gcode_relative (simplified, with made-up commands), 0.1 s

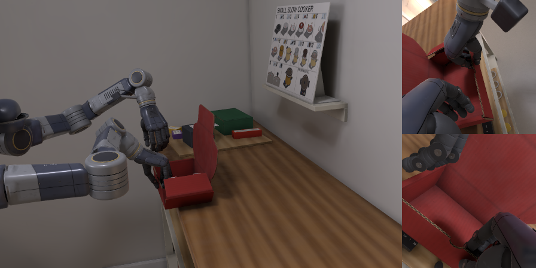R 517 141 911, 9 2 -100, 99 13 9, 0, tips 15 40 124, 20 52 126, 4 52 124, -12 50 121, -28 50 109. L 507 297 992, -7 20 -98, -32 92 21, 36, tips 15 -23 124, 21 -74 125, 4 -74 125, -12 -76 122, -28 -78 109. Base. Camera 445 -1094 1421, 17 95 -28, 98 -19 -6

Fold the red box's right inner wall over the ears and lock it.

T1 G91 G1 X1.3 Y-16.0 Z0.2 A0.0 B0.0 C-0.4 S0.0
T2 G91 G1 X8.0 Y-17.5 Z0.0 A-1.1 B-0.2 C-1.8 S41.7
